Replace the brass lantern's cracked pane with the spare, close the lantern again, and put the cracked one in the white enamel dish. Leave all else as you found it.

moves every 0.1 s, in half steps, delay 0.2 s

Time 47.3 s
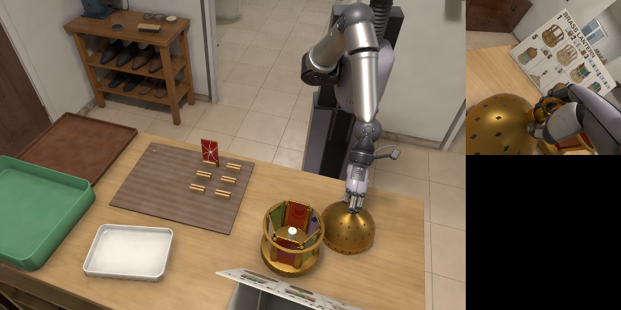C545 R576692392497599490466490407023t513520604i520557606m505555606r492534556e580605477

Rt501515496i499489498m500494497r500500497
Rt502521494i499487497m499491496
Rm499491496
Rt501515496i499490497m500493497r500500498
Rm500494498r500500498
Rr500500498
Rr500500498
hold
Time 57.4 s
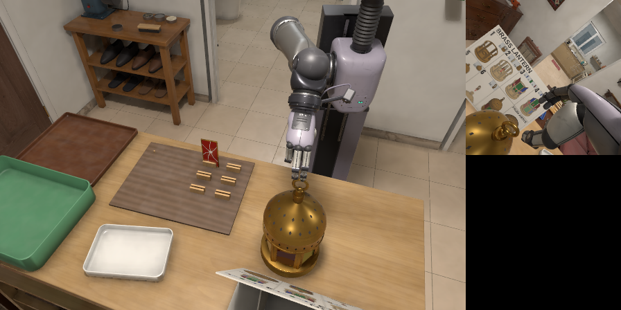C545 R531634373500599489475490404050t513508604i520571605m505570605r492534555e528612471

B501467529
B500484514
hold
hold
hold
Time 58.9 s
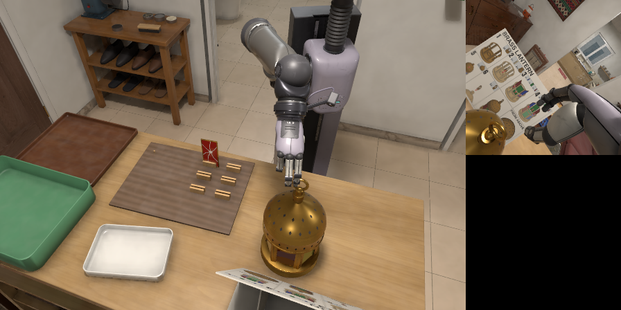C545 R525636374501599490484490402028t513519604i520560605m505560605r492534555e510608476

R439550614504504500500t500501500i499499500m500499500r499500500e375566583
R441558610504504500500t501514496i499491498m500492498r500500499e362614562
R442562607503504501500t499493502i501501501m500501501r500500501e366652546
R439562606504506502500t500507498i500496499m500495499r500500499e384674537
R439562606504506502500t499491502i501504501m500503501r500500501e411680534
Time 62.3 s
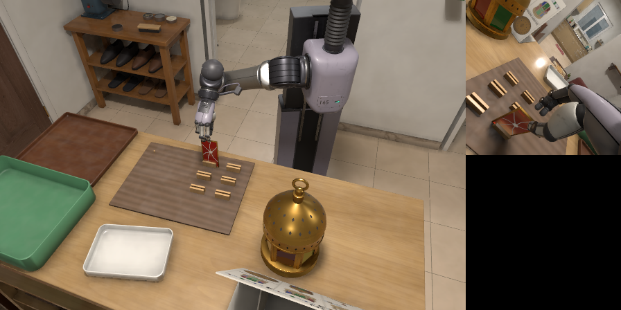C545 R477690458498600497469497405019t512524605i520555605m505555605r492534556e486693541

R503512498
hold
R502500499t500505500i500497500m500496500
Rt500506500i500496500
Rm500495500
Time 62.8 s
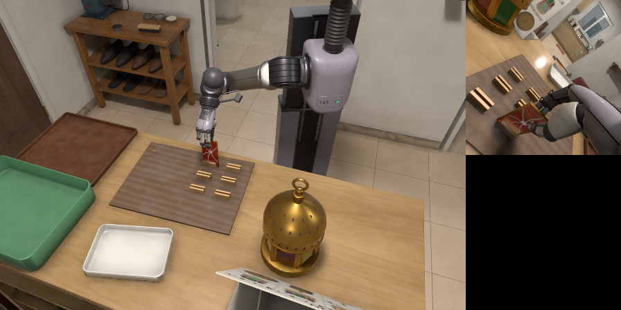C545 R477694458498600497469496405019t512524605i520555605m505555605r492534556e487694543

Rt500505500i500496500m500495500
Rt500505500i500496500m500495500
Rt500505500i500496500m500495500
Rt500505500i500496500m500495500
Rt500501500i500496500m500499500
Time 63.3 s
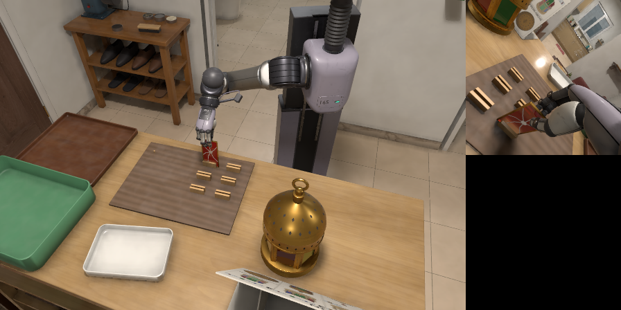C545 R477694458498600497469496405004t513532605i520549605m505547605r492534556e487694543

Ri500495500m500500499
R502500499t500504499i500497500m500498499
Rt502521492i498493497m499490496r500500499
Rt505536480i496486492m498483491r500500497
Rt507544469i495480488m498478486
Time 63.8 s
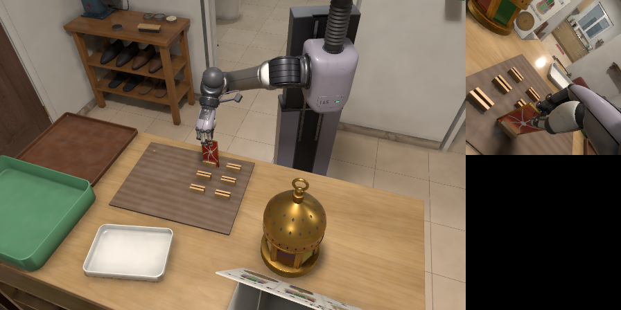C545 R477694458498600497469496405001t512532605i520545606m506546605r492534555e487694543

Rt507542470
Rm497478485r500500498
Rr500500498
Rr500500498
hold
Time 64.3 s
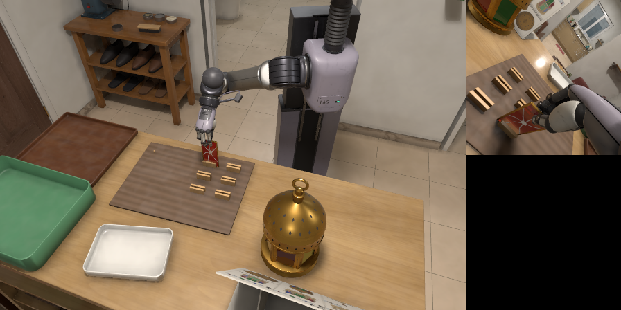C545 R477694458498600497469496405000t512535604i519545605m506545606r492534552e487694543

Rr500500498
R502492499
R502482499
R502462499t507541471r500501498
R502440499
R502424496500502500500
R500416493
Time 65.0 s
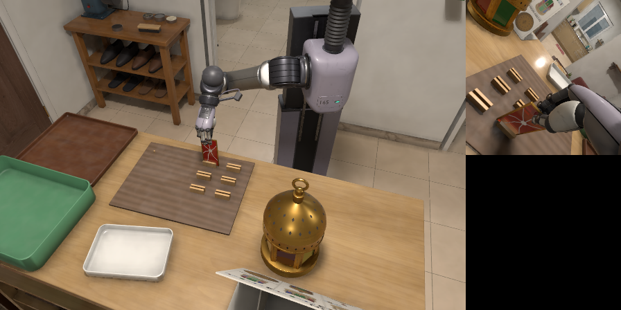C545 R477691458499600497469496405000t512535604i519545605m506545606r492534548e485692540

R489426479497506502500r500501499
R474446458494510506500
R456468433491518508500
R442486411487522510500
R432494399484526512500
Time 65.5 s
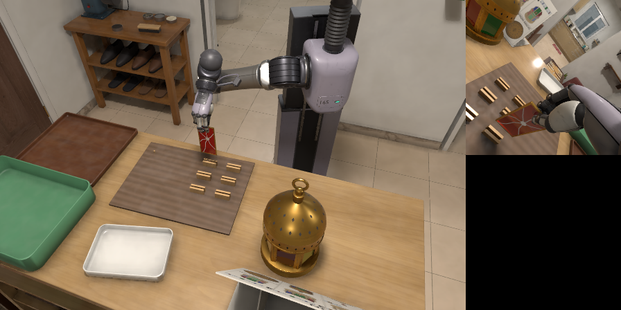C545 R474676454497600495466494406000t512535604i519545605m506545606r492536547e477684531

R429498393483526515500
R428500392483528515500
R428500392483528515500
R428500392483528515500m497477484
R428500392483528515500
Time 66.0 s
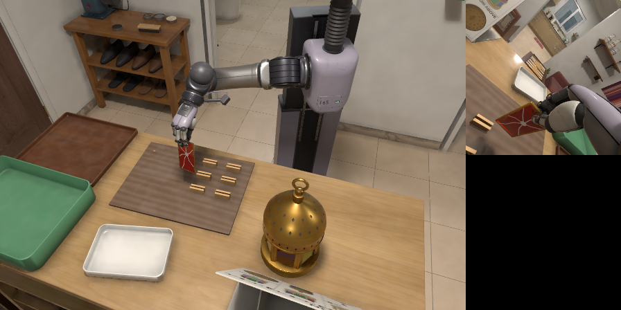C545 R459675433487598486450482415000t512535604i519545605m506545606r492536547e472675521

R428500392483528515500
R428500392483528515500
R428502392482528516500
R428500392482528516500
R427500390482526516500
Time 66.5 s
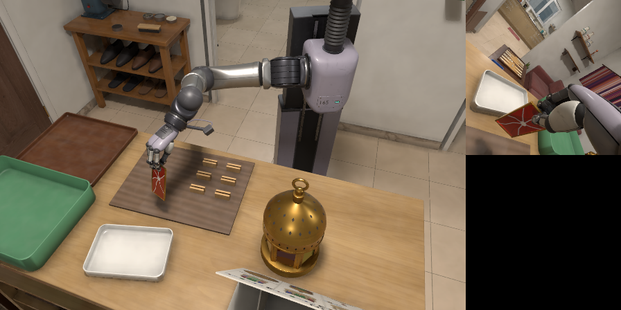C545 R443675410474595480436468430000t512535604i519545605m506545605r492536547e470665505

R427498390483526515500
R429502393483526515500
R431508397483526515500
R441520412485524514500t507540472
R457534435487518510500
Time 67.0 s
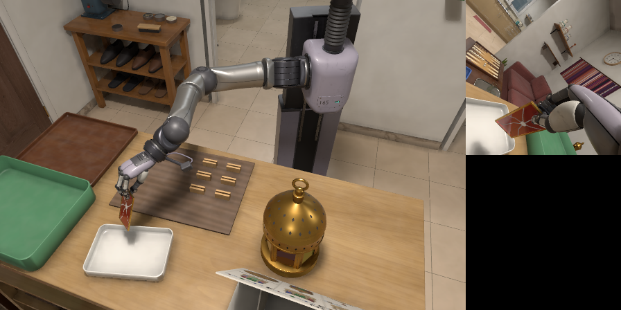C545 R427675387461589476428454448000t512535604i519545605m506545605r492536547e476654482

R474546462
R488554484
R496546498
R499528503
hold
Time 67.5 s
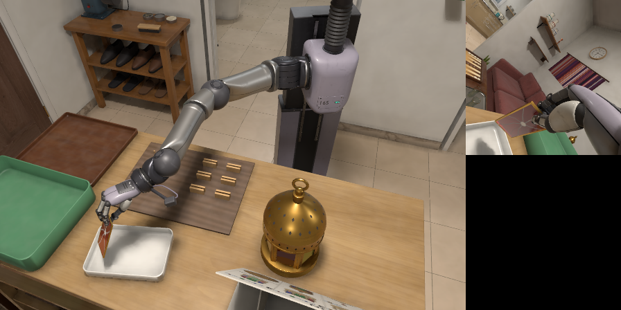C545 R419684375454585474426448458000t512535604i519545605m506545605r492536547e484656468

hold
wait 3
R502496503
R503496505
Rm497477483
hold
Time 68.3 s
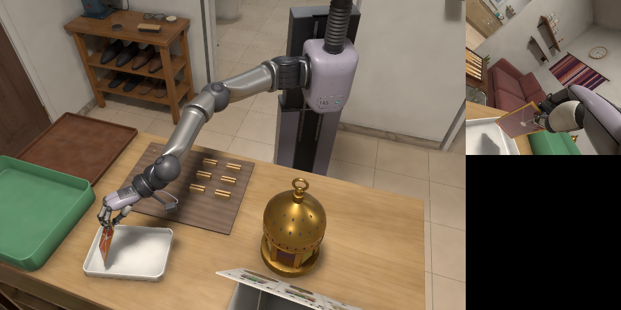C545 R419687376454585474426447458000t512535604i519545605m506545605r492536547e484657468

R502496503
hold
hold
R499516498t506538475i496482490m498478484
R497536495t505532482i497485492m498481487r500501500
R496550493499502503500t503525488i498489495m498485490
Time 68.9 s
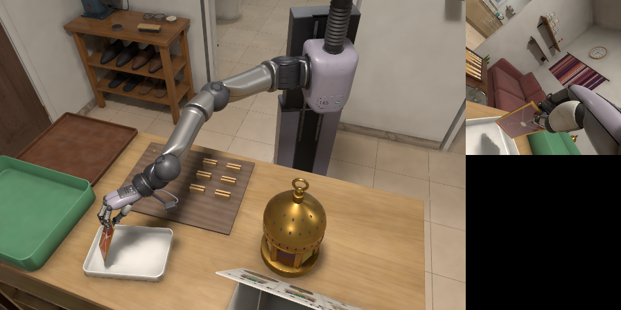C545 R419686376454585474426447458000t512535604i519545605m506545605r492536547e484657468

R497550495t502518493i498493497m499488493
R503540501t501515495i498495498m499489494
R508532505t500513496i499496499m498490495
R519528512t500512496i499497499m498492496
R528528518t500511496m498493496
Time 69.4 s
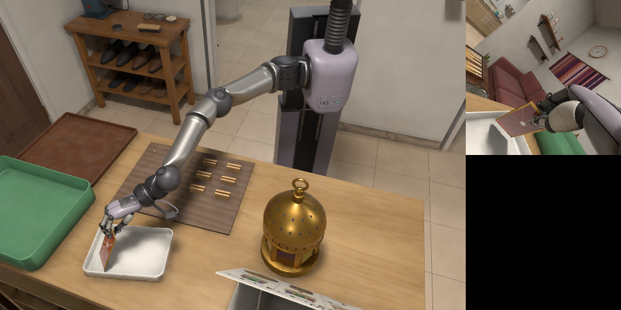C545 R418696375453584474426446459000t513533605i520545605m507544605r492537547e485661465

R537532522t500510497m500494497
R541534524t500509497m500495498
R538540523i499497499r500499501
R533544519m499496498
R528546515i500498499
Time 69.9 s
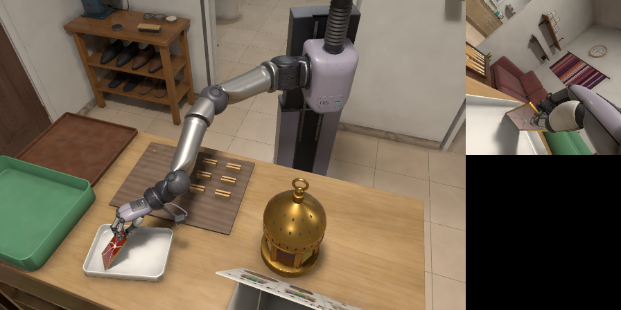C545 R424703378453584474427446459000t513532606i520546605m506544605r492537547e481661472

R523546514t500510497r500500501
R518542510i500499500
R512538509
R510532505
R508528505t500510497m500494498
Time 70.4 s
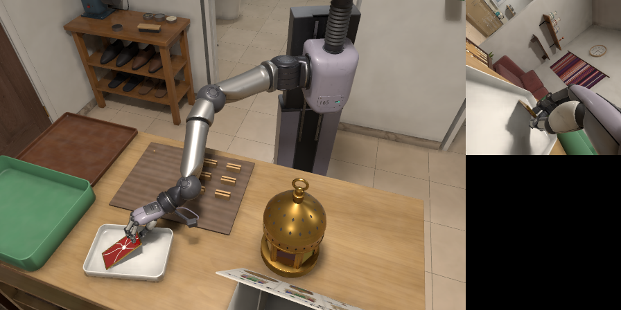C545 R429712381452584474427446459006t512528606i520546605m505547606r492536548e480663473

R509518504t500504499i500499499m500497499
R509510504t500501500i500501500m500500499e499510506
R510502505501500497500t500500499i500502500m500502500
R510496505t500499499i500504500m500503500
Rt500497499i500505500m500504500
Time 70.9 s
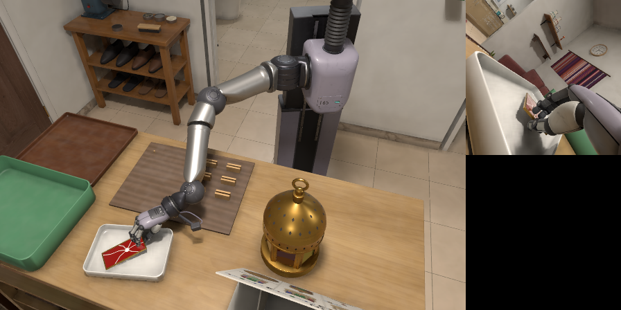C545 R431717382453584474427446459011t512525607i520547606m505549606r492536548e480665473

Rt500490498i500512499m500510499r500499503
Rt500492499i500510500r500499504
Rt500496499r500499505
Rt500500499r500499504
Rt500502500r500499503
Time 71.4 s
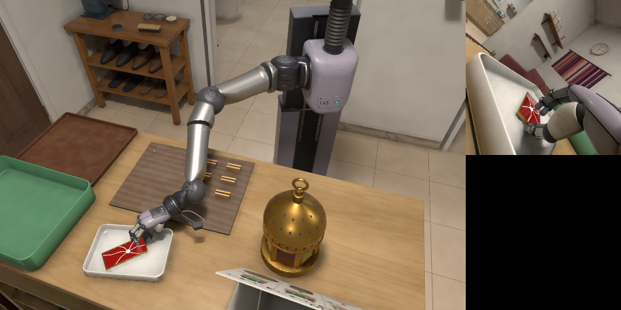C545 R431717383453585474426447459029t512517605i520559605m505559605r492535551e480665474

R504490502
R505474504
R508448505t500492500i500508500m500508500r500500501
R509422506
R510404505
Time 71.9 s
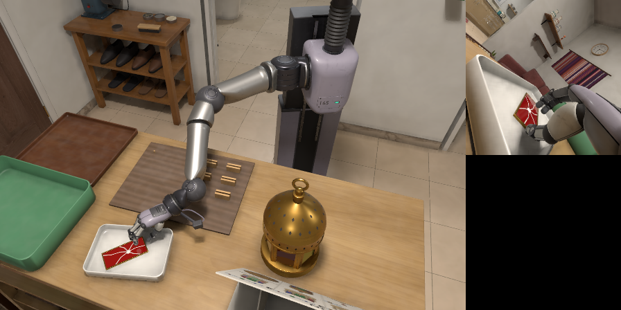C545 R432714383453585474426447459031t512518605i520561606m505562605r492534555e479663475

R508396505
R504404502
R503422501
R503448501
R503472501
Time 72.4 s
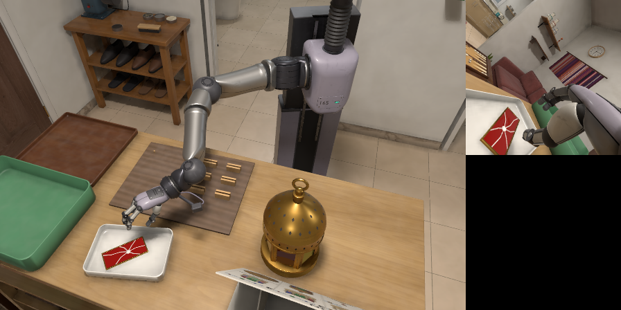C545 R433694383453585474426447459045t512511605i520568605m505568605r492534556e477659480

hold
hold
hold
hold
hold
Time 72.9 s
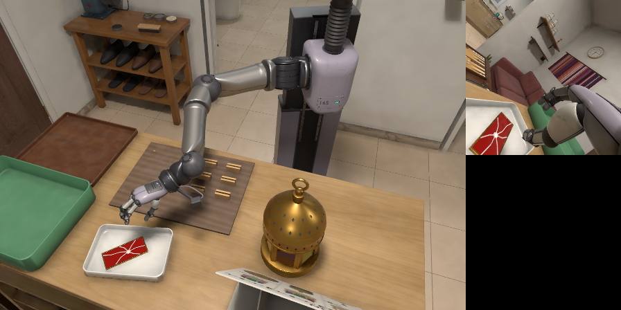C545 R433691383453585474426447459045t512511605i520568605m505568605r492534556e477658480

hold
hold
hold
hold
hold
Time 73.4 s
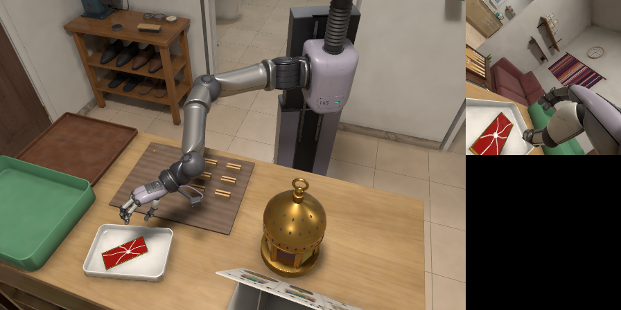C545 R433691383453585474426447459045t512511605i520568605m505568605r492534556e477658480

done
